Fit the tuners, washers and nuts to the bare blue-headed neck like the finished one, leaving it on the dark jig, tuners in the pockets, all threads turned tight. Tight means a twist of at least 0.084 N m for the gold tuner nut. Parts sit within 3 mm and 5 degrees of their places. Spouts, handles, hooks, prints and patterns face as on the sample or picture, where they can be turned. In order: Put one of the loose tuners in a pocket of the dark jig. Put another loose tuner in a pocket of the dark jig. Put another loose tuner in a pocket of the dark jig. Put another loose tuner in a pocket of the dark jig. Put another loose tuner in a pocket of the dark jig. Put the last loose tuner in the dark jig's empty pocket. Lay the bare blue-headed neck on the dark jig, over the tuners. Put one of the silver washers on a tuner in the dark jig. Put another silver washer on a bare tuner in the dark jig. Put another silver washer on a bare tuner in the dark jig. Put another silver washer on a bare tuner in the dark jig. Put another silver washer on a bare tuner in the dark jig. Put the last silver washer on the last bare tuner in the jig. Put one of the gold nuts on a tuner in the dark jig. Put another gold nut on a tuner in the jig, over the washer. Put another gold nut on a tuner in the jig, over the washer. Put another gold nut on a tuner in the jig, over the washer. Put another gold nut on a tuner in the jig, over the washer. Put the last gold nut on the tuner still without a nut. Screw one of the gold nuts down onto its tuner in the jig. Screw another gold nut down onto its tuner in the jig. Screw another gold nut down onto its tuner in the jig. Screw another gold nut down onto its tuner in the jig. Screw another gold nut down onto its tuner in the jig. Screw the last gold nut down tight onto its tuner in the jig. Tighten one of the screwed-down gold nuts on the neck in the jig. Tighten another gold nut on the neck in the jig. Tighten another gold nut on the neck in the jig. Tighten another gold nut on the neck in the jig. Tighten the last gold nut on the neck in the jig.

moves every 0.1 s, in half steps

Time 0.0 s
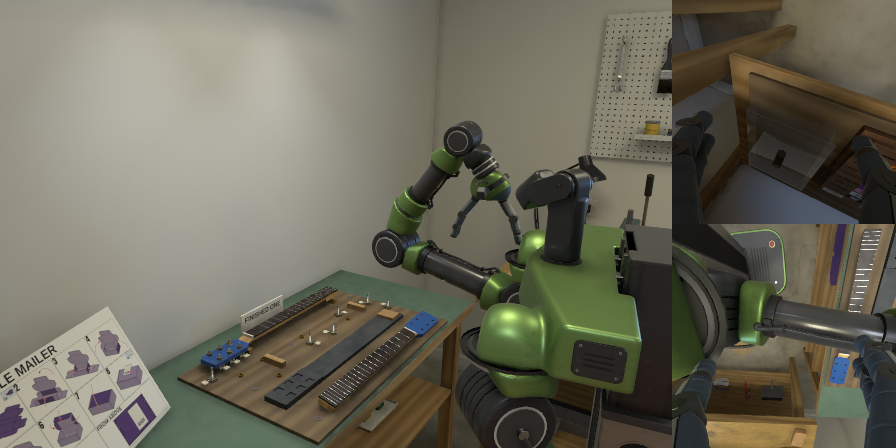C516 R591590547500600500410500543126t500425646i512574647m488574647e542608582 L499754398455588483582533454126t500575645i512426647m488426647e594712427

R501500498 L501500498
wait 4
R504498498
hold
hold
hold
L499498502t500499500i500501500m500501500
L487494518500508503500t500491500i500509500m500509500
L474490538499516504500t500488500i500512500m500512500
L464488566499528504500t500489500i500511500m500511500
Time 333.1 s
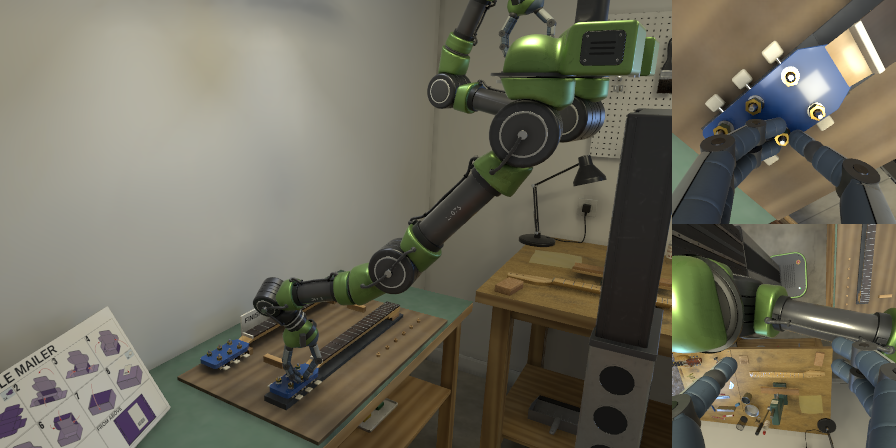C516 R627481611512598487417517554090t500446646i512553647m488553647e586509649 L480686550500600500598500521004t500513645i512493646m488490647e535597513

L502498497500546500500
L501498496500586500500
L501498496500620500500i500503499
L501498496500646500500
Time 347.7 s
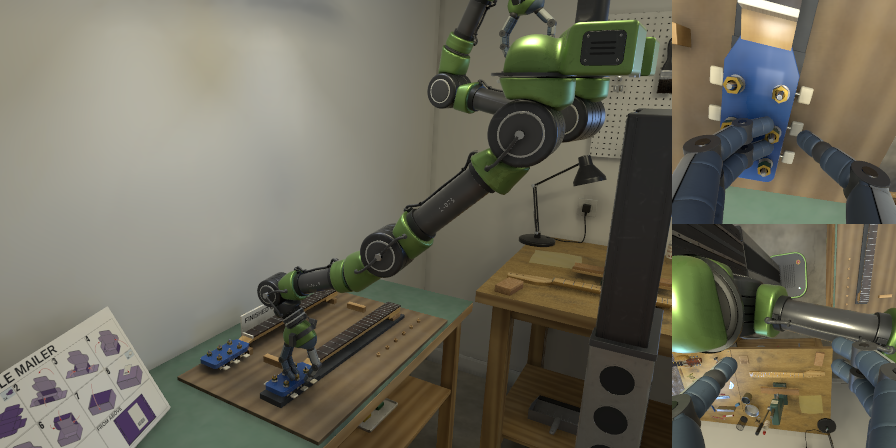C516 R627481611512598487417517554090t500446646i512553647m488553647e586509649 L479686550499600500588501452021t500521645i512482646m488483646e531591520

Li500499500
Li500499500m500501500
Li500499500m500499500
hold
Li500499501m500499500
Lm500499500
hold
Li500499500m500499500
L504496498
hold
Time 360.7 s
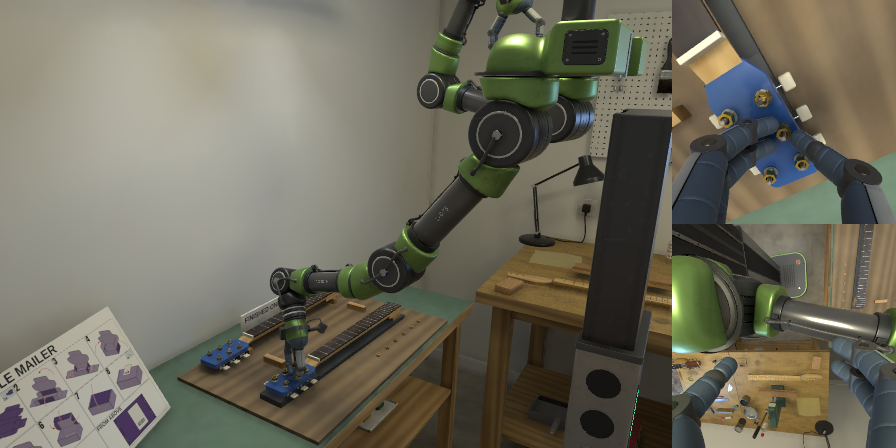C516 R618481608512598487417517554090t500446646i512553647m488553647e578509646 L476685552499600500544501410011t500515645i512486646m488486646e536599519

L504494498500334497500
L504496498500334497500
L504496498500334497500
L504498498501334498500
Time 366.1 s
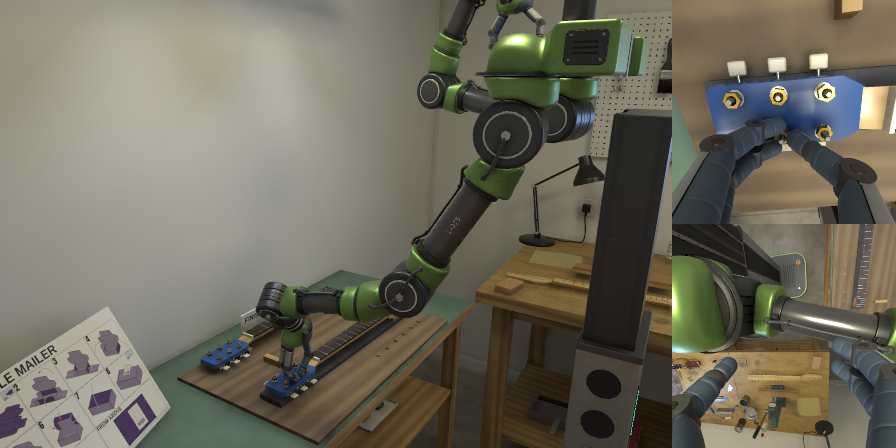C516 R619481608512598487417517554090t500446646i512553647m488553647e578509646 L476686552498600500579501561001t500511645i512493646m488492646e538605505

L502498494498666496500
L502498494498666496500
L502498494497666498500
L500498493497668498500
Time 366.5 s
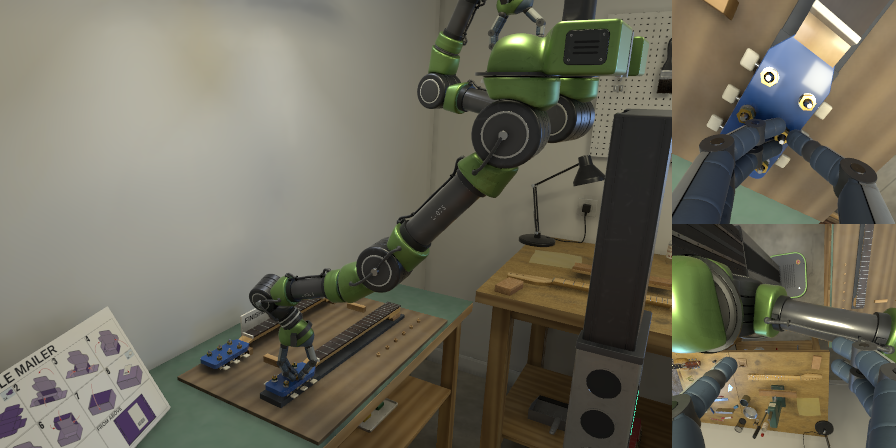C516 R619481608512598487417517554090t500446646i512553647m488553647e578509646 L477686552500600501597501477001t500511645i512493646m488492646e528596515

L499498494497668500500
L499498494497668500500
L498498496496668502500
L498498496496668502500
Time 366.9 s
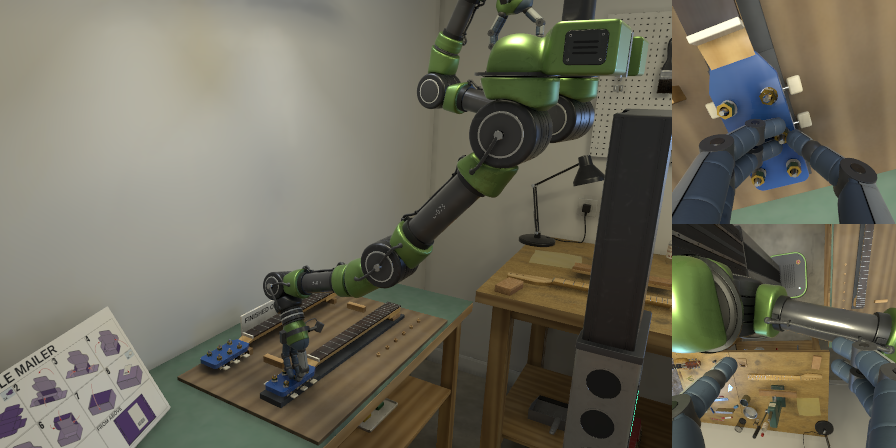C516 R618481608512598487417517554090t500446646i512553647m488553647e578509646 L476686551501600501542501409002t500511645i512493646m488492646e533597519

L498498496498668503500
L498498496498666503500
L498498499499668504500
L498498499499668504500
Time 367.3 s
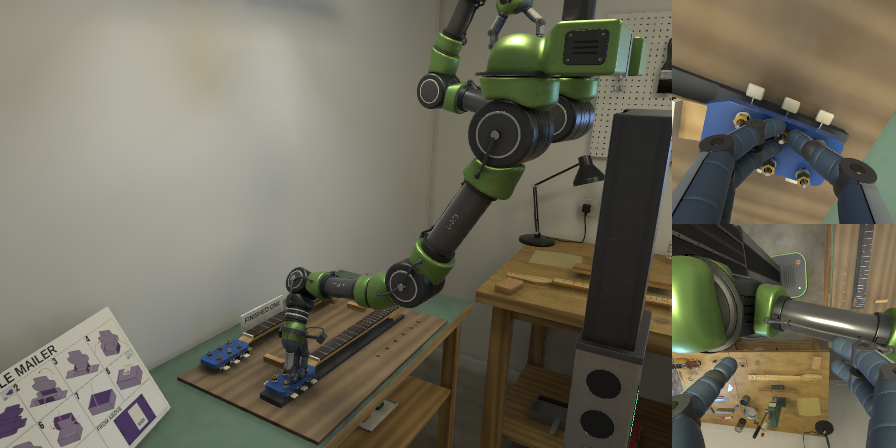C516 R618481608512598487417517554090t500446646i512553647m488553647e578509646 L476686551502600501456501410001t500511645i512493646m488492646e547607513

L498498499499668504500
L500498500499668504500
L500498500501662506500
L500498500501648506500
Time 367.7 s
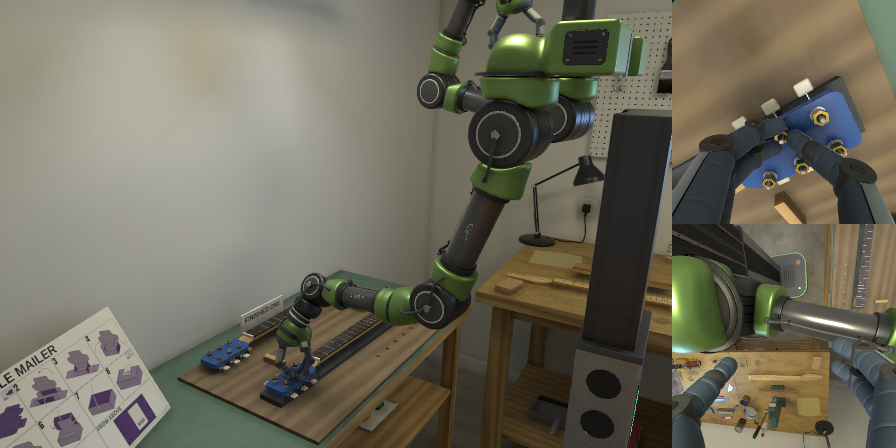C516 R618481608512598487417517554090t500446646i512553647m488553647e578509646 L476686552502600499402502479001t500511645i512493646m488492646e558613502

L500498500504634505500t500495498
L500498500504598505500t500498499i500501499m500501499
L498498499504554505500t500501500i500499500m500499500
L498496499502510504500t500502500i500498500m500498500
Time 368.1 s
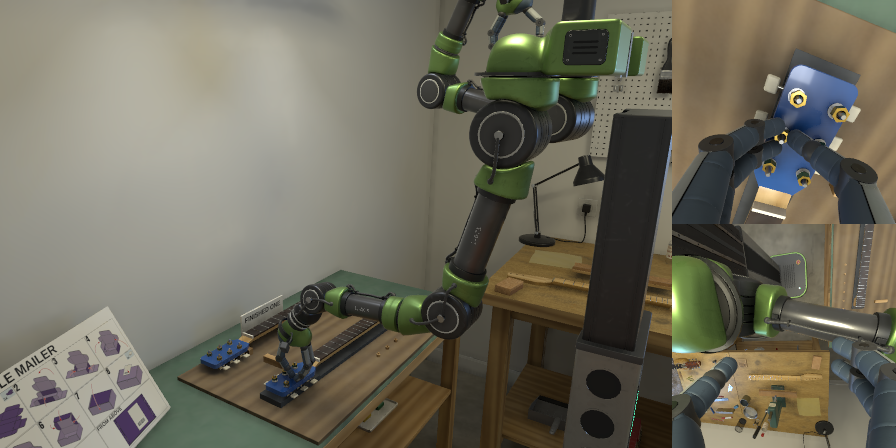C516 R618481608512598487417517554090t500446646i512553647m488553647e578509646 L476686552500600500407500538003t500512645i512492646m488491646e562615497

L500492497500476503500t500503500i500497500m500497500
L501492498500440500500
L502492497500406500500t500501500m500498500
L500494497500378500500i500497500m500498500
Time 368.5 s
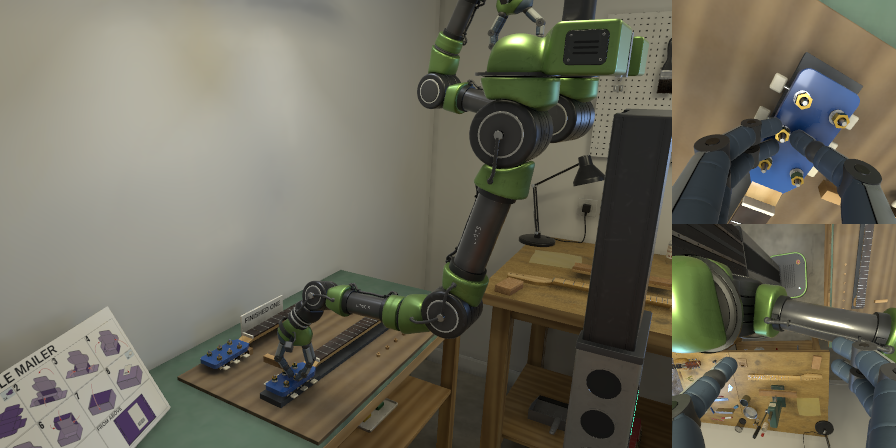C516 R618481608512598487417517554090t500446646i512553647m488553647e578509646 L476686551501600500401501515008t500514645i512489646m488488646e562615498

L500494497499358502500
L497494498500346503500t500501500m500498500
L498494499499338504500i500498501
L500496497498334503500m500499501
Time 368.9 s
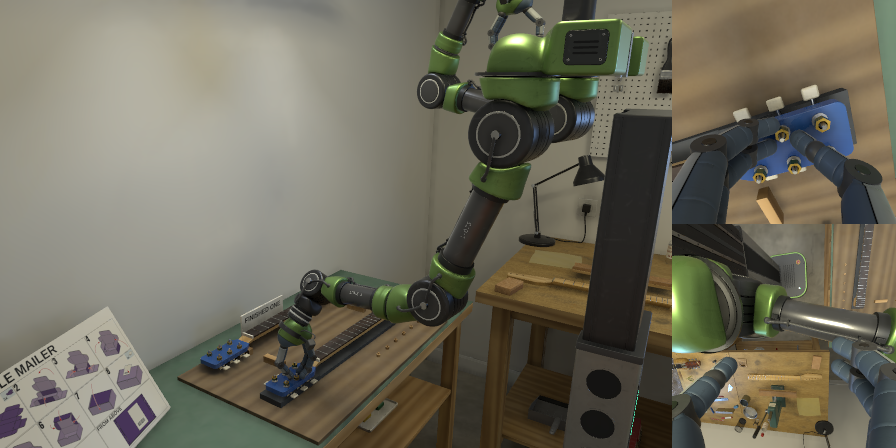C516 R618481608512598487417517554090t500446646i512553647m488553647e578509646 L476685551501600501420501440011t500515645i512487646m488486646e555611506

L502496497497334500500
L502496497498334499500
L504496495498334499500t500500501
L504496495498334499500
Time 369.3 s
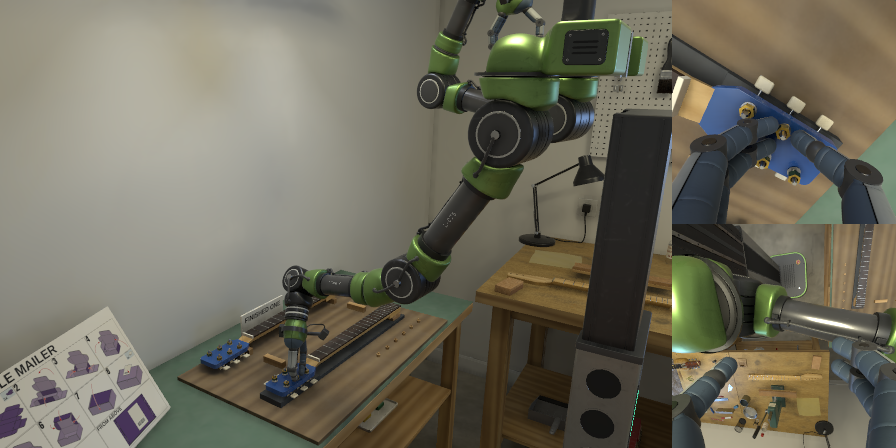C516 R618481608512598487417517554090t500446646i512553647m488553647e578509646 L476685551499600501485501401012t500515645i512486647m488486647e541603516

L504496495500334497500
L504496498500334497500
L504496498500334497500
L504496498500334497500
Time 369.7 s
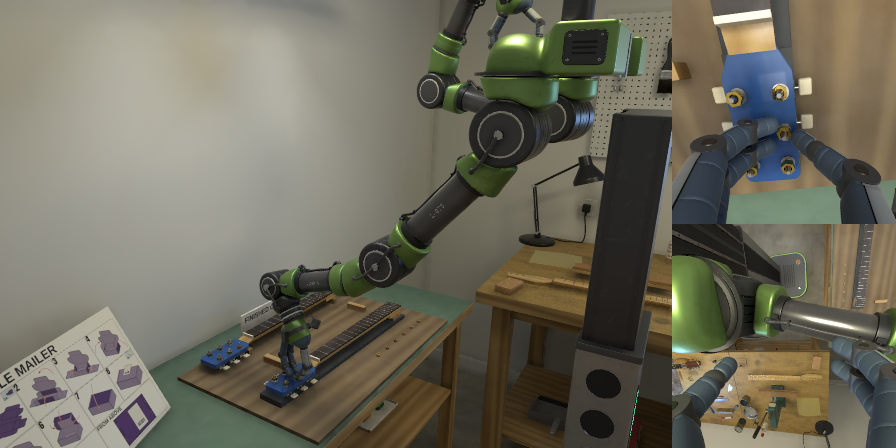C516 R618481608512598487417517554090t500446646i512553647m488553647e578509646 L476685552499600500576501435012t500515646i512486647m488486647e530595518

L504496498500334497500
L504496498501334498500
L504496498501334498500
L504496498503334500500
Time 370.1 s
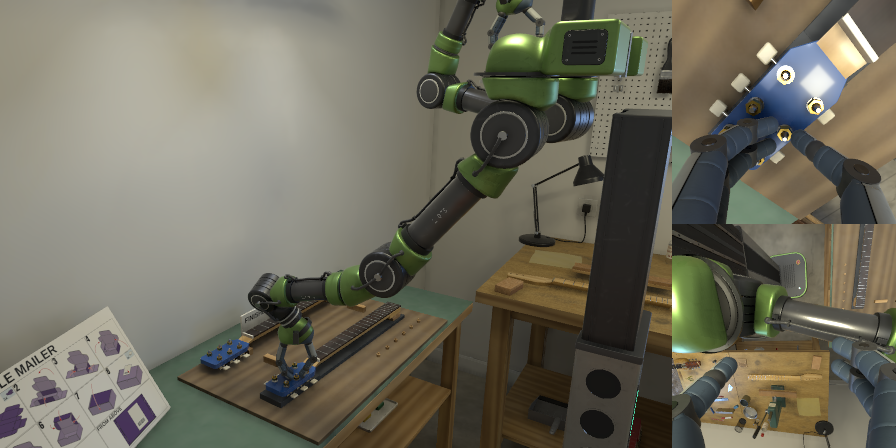C516 R618481608512598487417517554090t500446646i512553647m488553647e578509646 L476685552499600499598501519012t500515646i512486647m488486647e532600510

L503498500503334500500
L503498500503334500500
L502498501503332500500
L502498501503332500500
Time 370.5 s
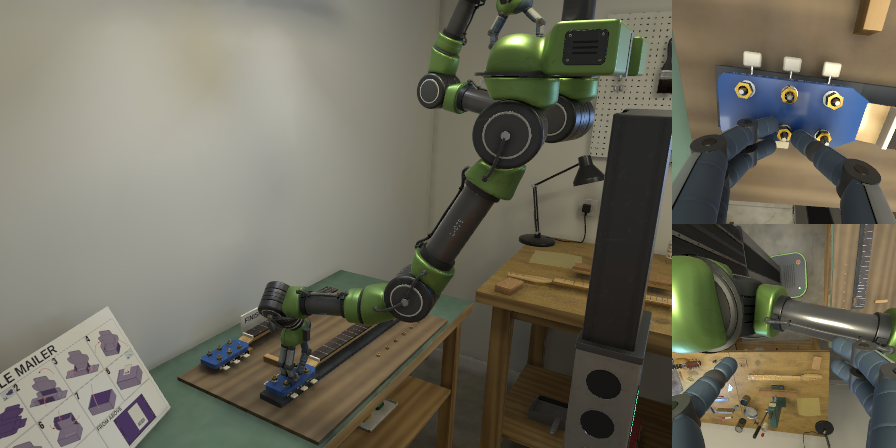C516 R618481607512598487417517554090t500446646i512553647m488553647e578509646 L476685552500600499547501589012t500515646i512486647m488486647e545609501

L500500500503332502500
L500502500503338502500t500494500i500505500m500506500
L498502499502352504500
L497502500502364504500t500496500i500505500m500506500
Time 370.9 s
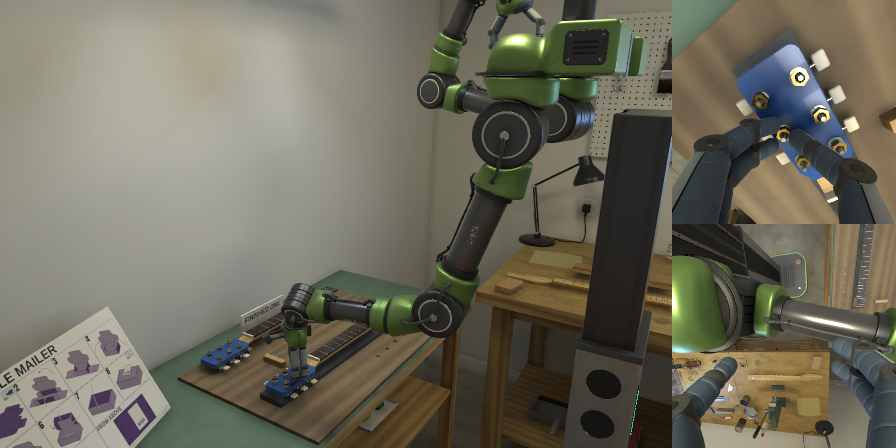C516 R618481607512598487417517554090t500446646i512553647m488553647e578509646 L476686552502600499461501592006t500513646i512489647m488490647e558614496

L497502500501396506500t500500499i500505500m500506500
L498502499501436506500i500505500
L498502499t500495498i500501499m500502499
L498502499500490503500t500491497i500503498m500504497
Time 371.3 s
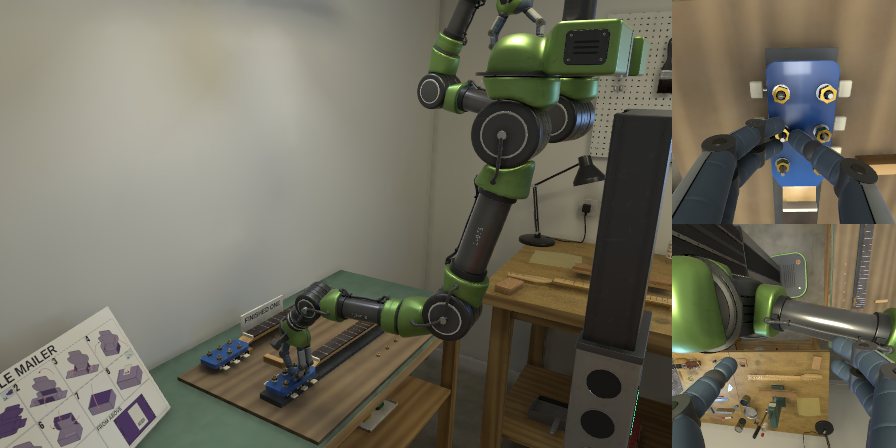C516 R619481608512598487417517554090t500446646i512553647m488553647e578509646 L476686552500600501425500566003t500512646i512492647m488493648e562615496

Lt500490497i500503498m500505497
Lt500493498m500505498
hold
L504502495500514500500
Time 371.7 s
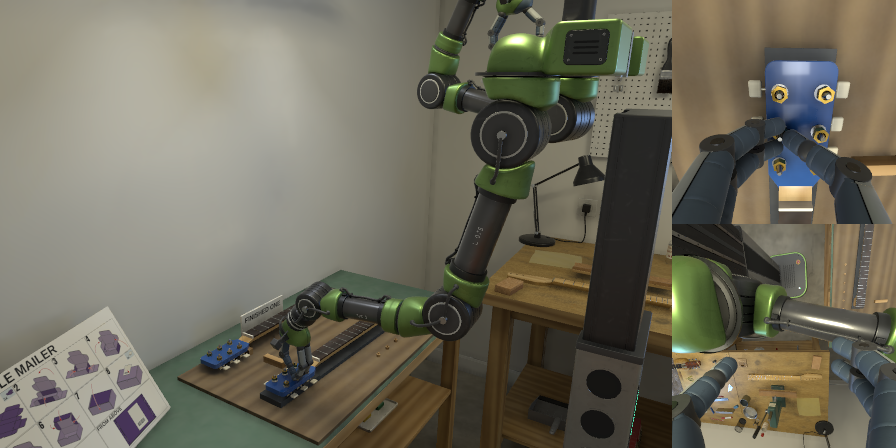C516 R618481608512598487417517554090t500446646i512553647m488553647e578509646 L476686552499600501424499565000t500507644i512492646m488493647e562615496

L504504495500534500500t500497499
L504504495498564499500
L504504495497596500500
L504504495497622500500
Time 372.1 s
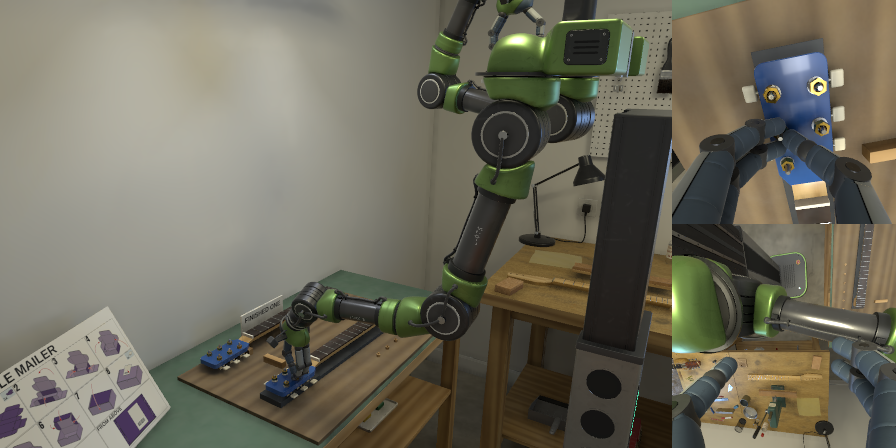C516 R619481608512598487417517554090t500446646i512553647m488553647e578509646 L476686552500600500443500582000t500507645i512493646m488496646e560615496

L504504495500644500500
L502504497503658500500
L502504497503666500500
L502504497503668500500
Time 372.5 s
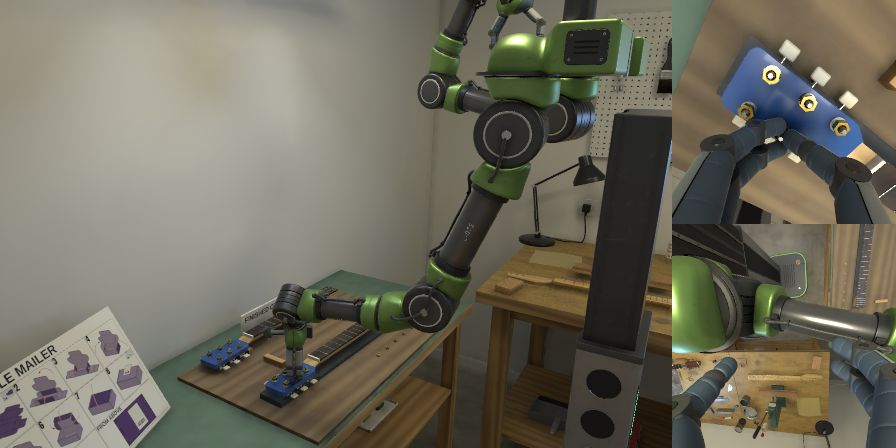C516 R619481608512598487417517554090t500446646i512553647m488553647e578509646 L477686552500600499519501598000t500507645i512493646m488497645e550611499

L501504496503668500500
L501504496502668497500
L501504496501668496500
L501504496500668497500
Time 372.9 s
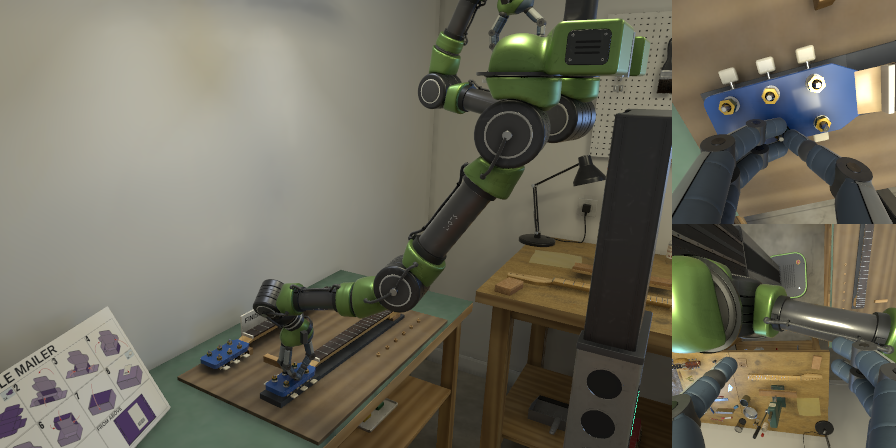C516 R619481608512598487417517554090t500446646i512553647m488553647e578509646 L477686552499600500588501547000t500508645i512494646m488497645e535603507

L501504496500668497500
L501504496500668497500
L501504496500668497500
L501504496498668499500
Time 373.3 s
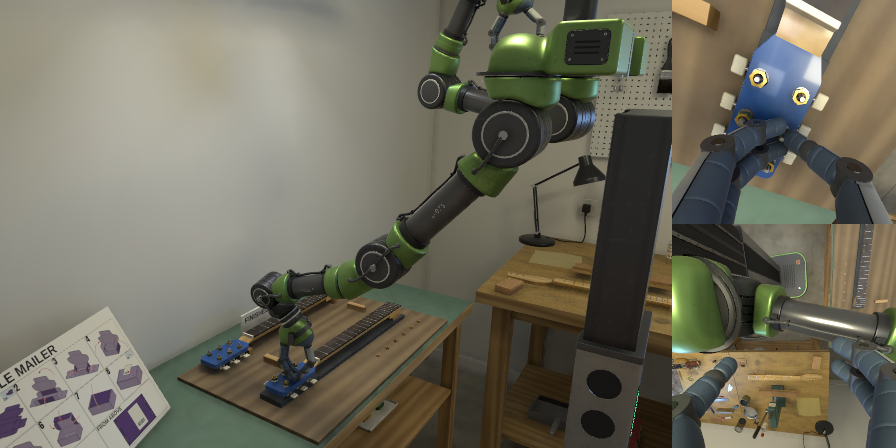C516 R619481608512598487417517554090t500446646i512553647m488553647e578510645 L477686551500600501592501460000t500508645i512494646m488497645e528595517

L501504496498670499500
L500504497497670500500
L500504497497670500500
L500504497497668500500
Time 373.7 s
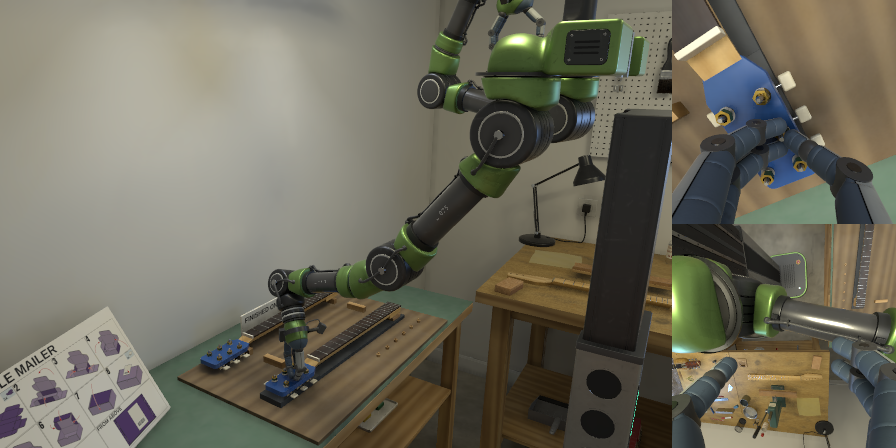C516 R619481607512598487417517554090t500446646i512553647m488553647e578509646 L476686551500600501526501403000t500508645i512494646m488497645e536599518

L500504497497668500500
L501504498496668502500
L501504498496668502500
L501504498498670503500
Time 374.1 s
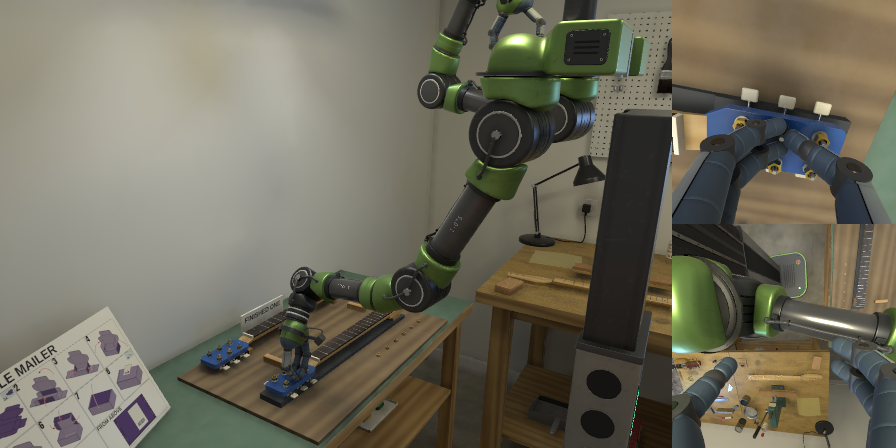C516 R619481607512598487417517554090t500446646i512553647m488553647e578509646 L476686551501600501441501419000t500508645i512493646m488497645e550608511

L501504498499670502500
L501504498500666503500
L501504498499652504500
L502504497501640506500
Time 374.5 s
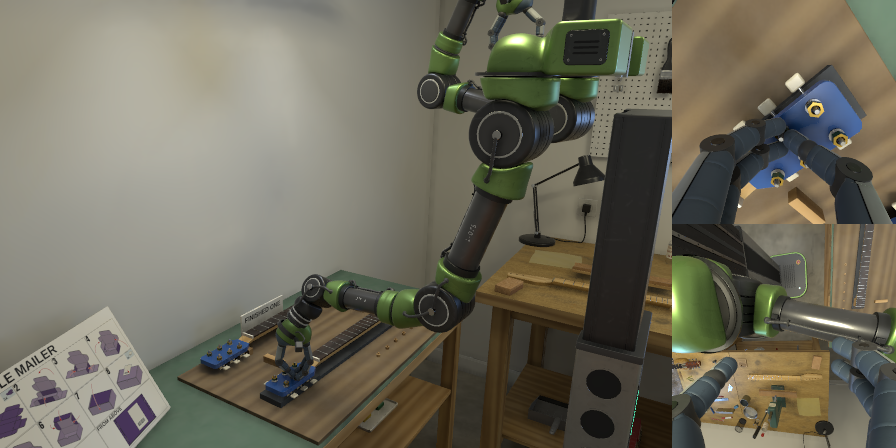C516 R618481608512598487417517554090t500446646i512553647m488553647e578509646 L476686552501600500400501495000t500508645i512493646m488498645e560614501

L501502498501608506500t500497499i500502499m500498500
Lt500502500i500498500m500494501
L502502497500518503500t500506501i500494501m500490502
L504498495500484500500t500508501i500493501m500489502
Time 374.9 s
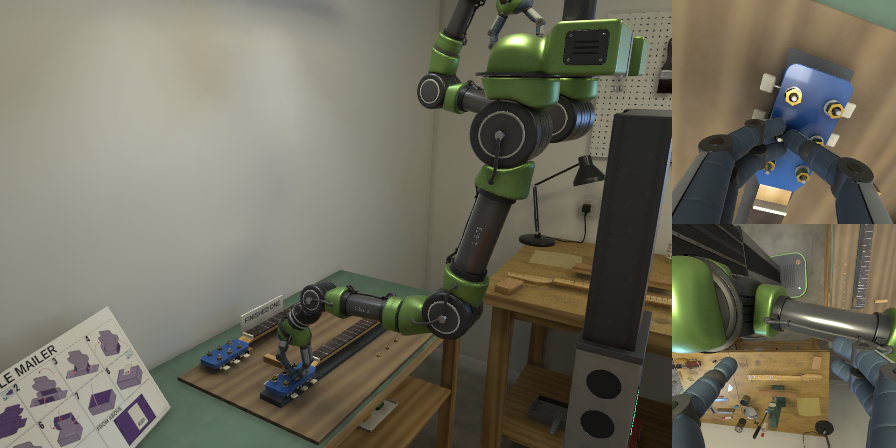C516 R618481608512598487417517554090t500446646i512553647m488553647e578509646 L475686552499600500408499539000t500509645i512492645m488495645e563615497

L504496495498448499500i500492501m500489502
L504496495498416499500i500494501m500490502
L501492496500388500500i500498500m500497500
L500494497499370502500
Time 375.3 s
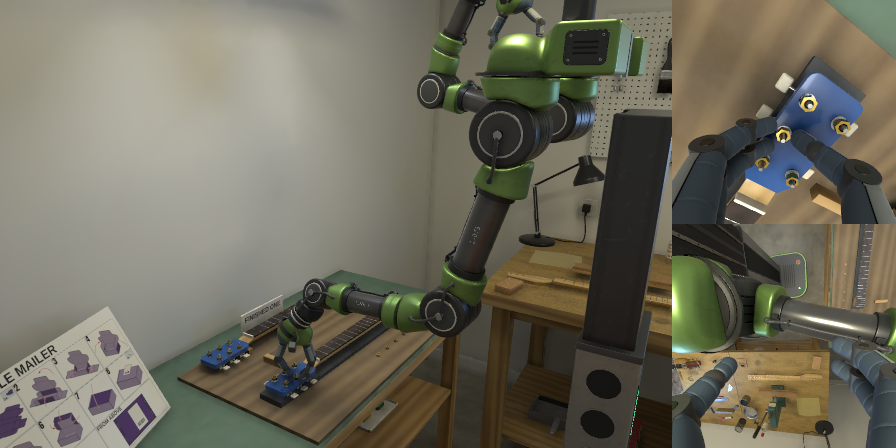C516 R618481608512598487417517554090t500446646i512553647m488553647e578509646 L476686551501600500400501503014t500515645i512485646m488484647e561614499

L498494496500358503500i500501500m500502500
L498496499498354503500
L500498497499352502500
L500500497497352500500
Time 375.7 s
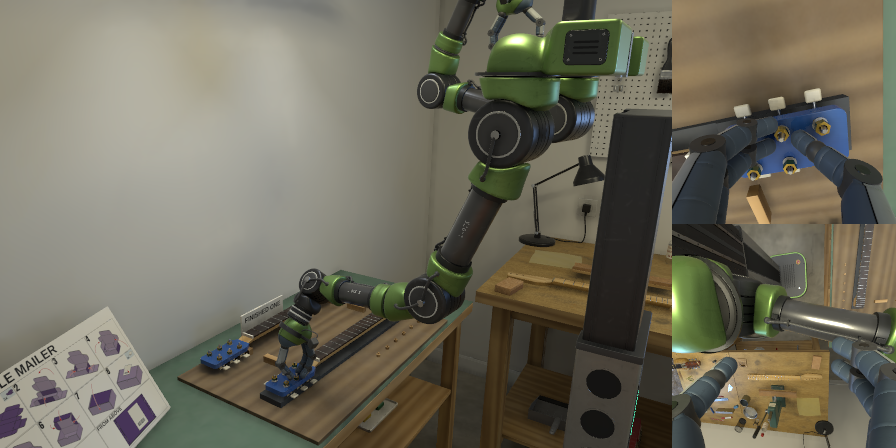C516 R618481608512598487417517554090t500446646i512553647m488553647e578509646 L476685551500600500426500433012t500515645i512486646m488486647e553610508

L502502497497352500500t500495500i500505500m500505500
L502504497497352500500
L504504495497370500500t500495500i500505500m500505500
L504502495498410499500t500500501i500505500m500505500
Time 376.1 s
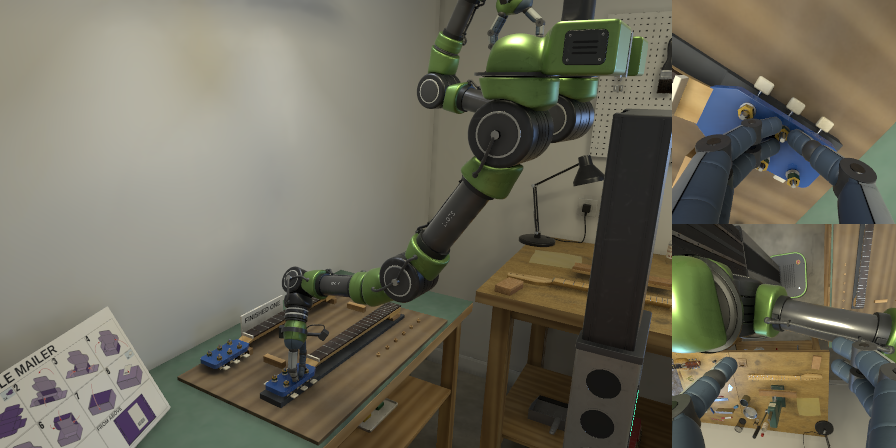C516 R618481608512598487417517554090t500446646i512553647m488553647e578509646 L476686551500600500496500400005t500512646i512490647m488490647e541602517

Lt500501500i500499500m500505500
Lt500497499i500501499m500502499
L501500496t500493497i500504498m500504498
hold
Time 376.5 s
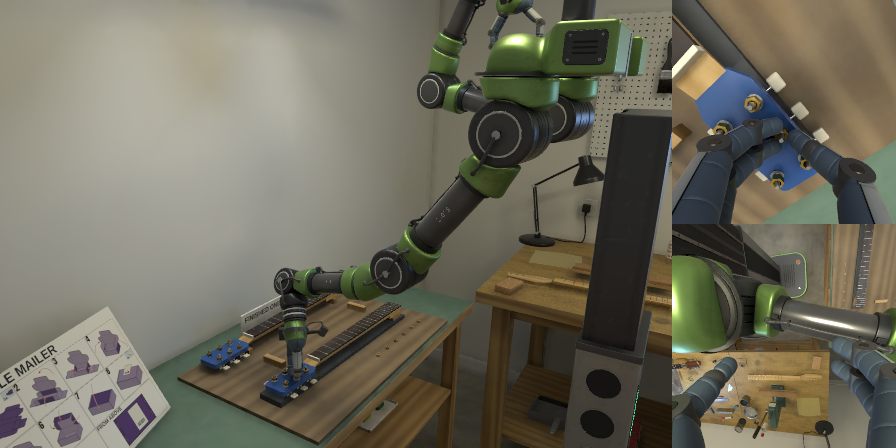C516 R619481608512598487417517554090t500446646i512553647m488553647e578509646 L476686551500600499517499401003t500511646i512490646m488491647e537600519

L502500497500500500500
Lm500504498
L501500498
L501500498500508500500
L501500498500526500500
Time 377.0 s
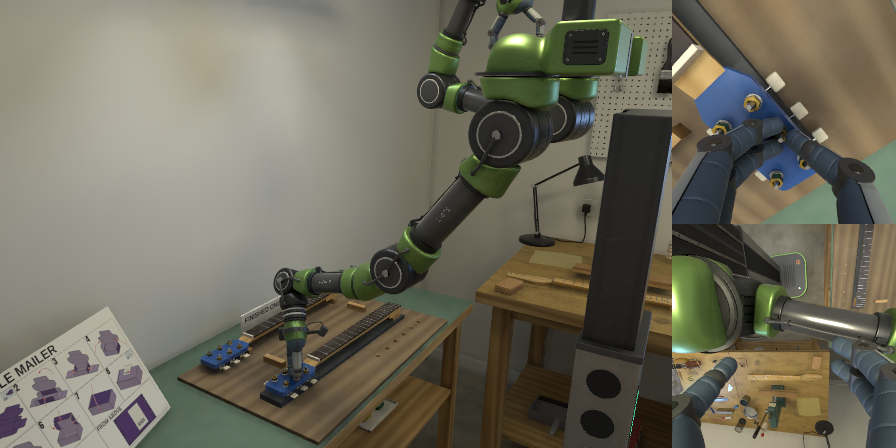C516 R618481608512598487417517554090t500446646i512553647m488553647e578509646 L476686551500600499516499401001t500510645i512491646m488493646e537600519

L501500498502554501500
L500500497502586501500
L500502497502612501500
L500502497500628500500
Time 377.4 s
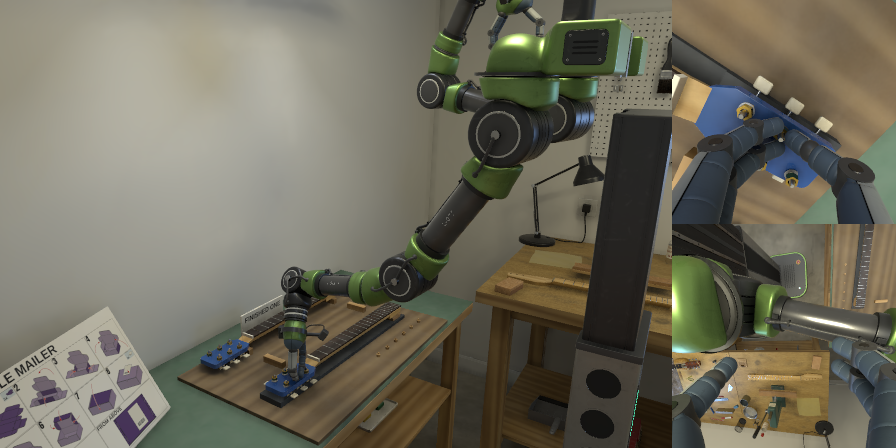C516 R618481608512598487417517554090t500446646i512553647m488553647e578509646 L476686551500600500480500402000t500509644i512491646m488495645e543604515

L501502498499636502500
L501502498499638502500
L501502498499638502500
L501502498499638502500
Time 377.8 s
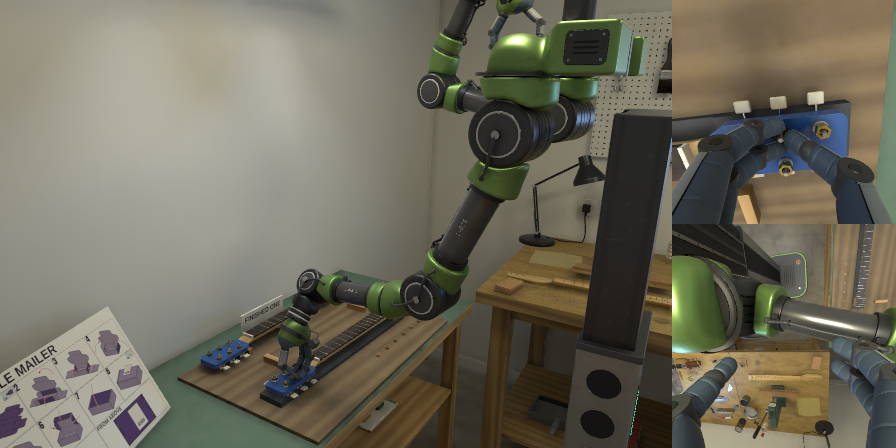C516 R619481608512598487417517554090t500446646i512553647m488553647e578509646 L476686551501600500420501440000t500508644i512492646m488497644e554611507

L500502500500622503500m500498501
L501502498t500501500i500499500m500494502
L502498497500526503500t500506501i500495500m500490502
L504486495500464503500t500508502i500493501m500488503
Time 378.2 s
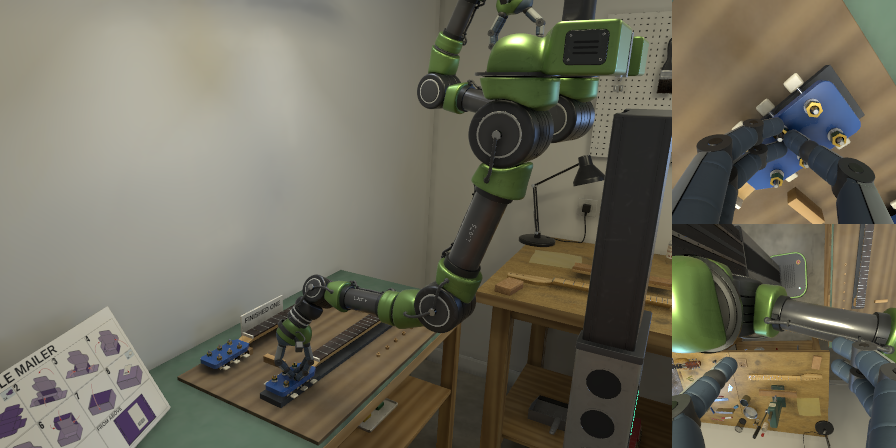C516 R618481608512598487417517554090t500446646i512553647m488553647e578509646 L475686552500600500401500486000t500510644i512491646m488495644e560614501

L504474495499418502500t500507501m500488503
L499462494499390502500
L495460489500380500500t500501500m500498500
L485470477500376500500
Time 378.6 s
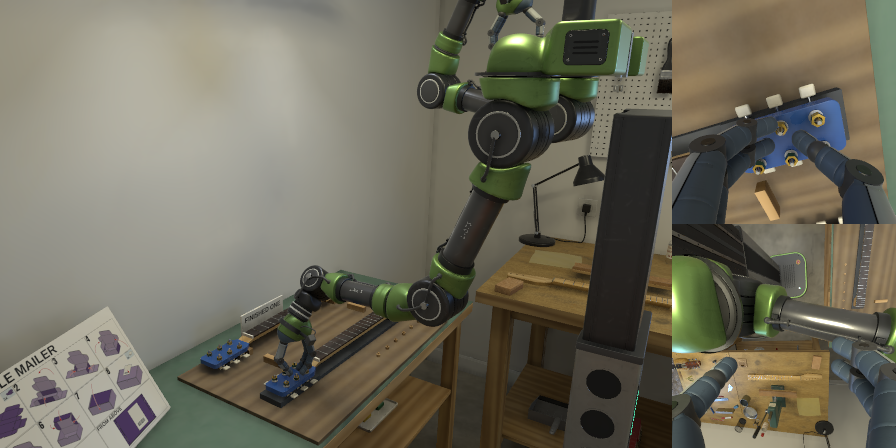C516 R618481608512598487417517554090t500446646i512553647m488553647e578509646 L476682551500600500419500441014t500516645i512485647m488484647e555612506

L476484462500376500500
L468496452497374500500
L470500453497390500500
L480500466497424500500
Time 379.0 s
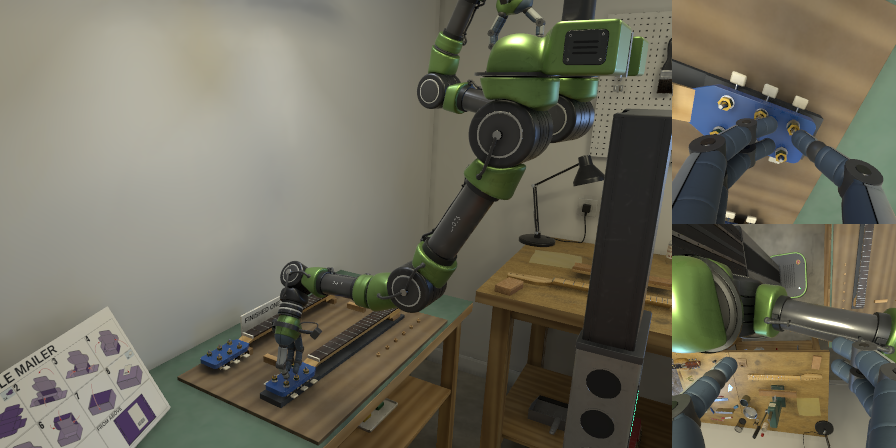C516 R618481608512598487417517554090t500446646i512553647m488553647e578509646 L471680545500600500473500404014t500516645i512485647m488485646e544606511

hold
hold
hold
hold
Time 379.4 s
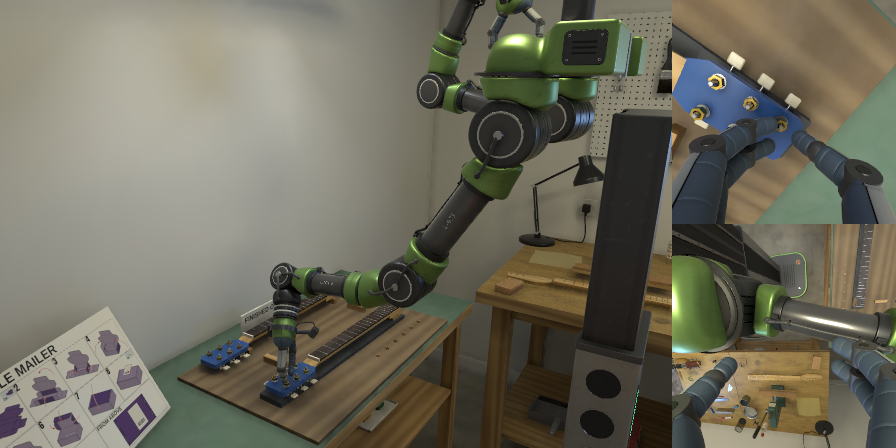C516 R618481607512598487417517554090t500446646i512553647m488553647e578509646 L470680543500600499491499400014t500516645i512485647m488485646e541604512

hold
hold
hold
L500500500
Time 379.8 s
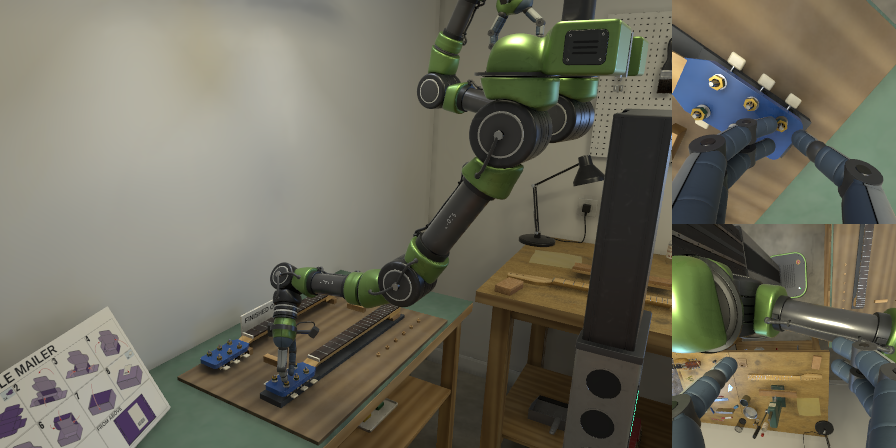C516 R618481608512598487417517554090t500446646i512553647m488553647e578509646 L470680543500600499490499400014t500516645i512485647m488485646e541604512

hold
hold
hold
L504508498500476500500i500501500m500501500
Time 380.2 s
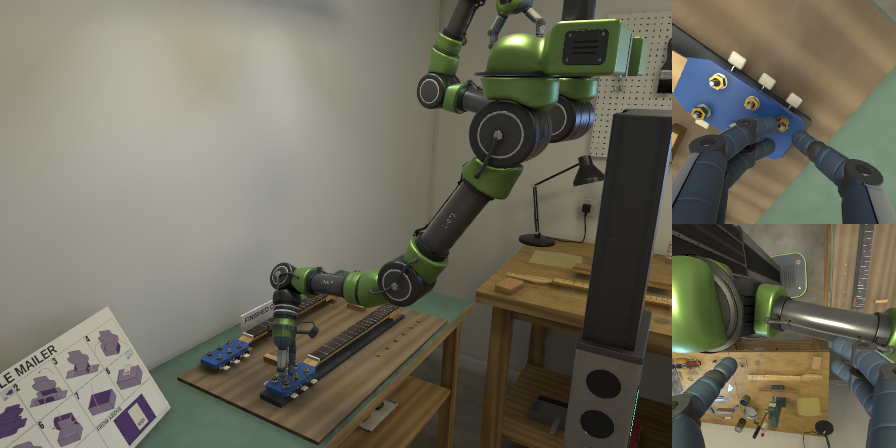C516 R618481608512598487417517554090t500446646i512553647m488553647e578509646 L470680543500600499491499400014t500516645i512485647m488485646e541604512

L506516499500450500500
L506522499500416500500
L506522499500392500500
L504514498500372500500
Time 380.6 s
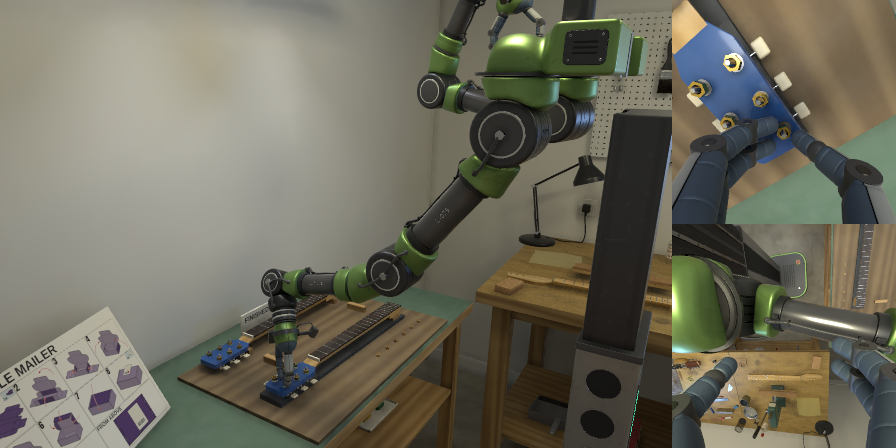C516 R618481608512598487417517554090t500446646i512553647m488553647e578509646 L471684544500600499534500406013t500516645i512486647m488486646e534600515

L505506496500360500500
L505500496500354500500
L505496496501352498500
L505496496501352498500
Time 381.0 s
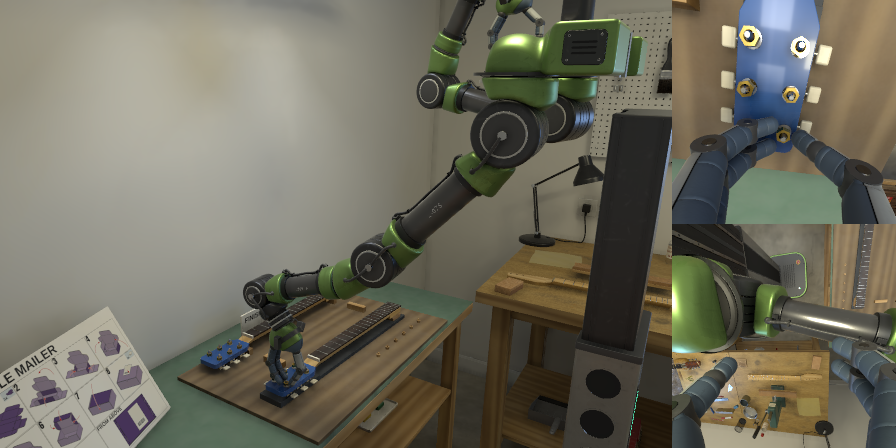C516 R618481608512598487417517554090t500446646i512553647m488553647e578509646 L471685544499600500590500457013t500516645i512486647m488486646e526594514

L504496498501352498500
L503498500501352498500
L503498500501352498500
L502496501501352498500
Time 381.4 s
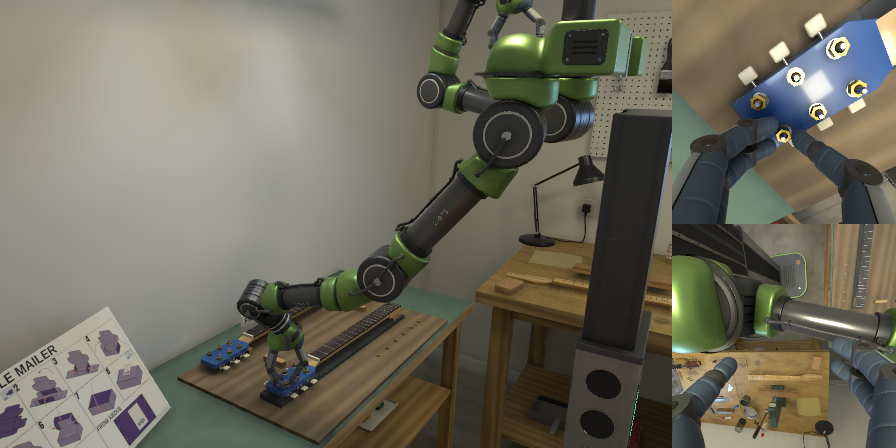C516 R618481607512598487417517554090t500446646i512553647m488553647e578509646 L471685544499600500594501535013t500516645i512486647m488486646e529599507

L503496500501352498500
L503496500503352500500
L503498500503352500500
L503498500503352500500
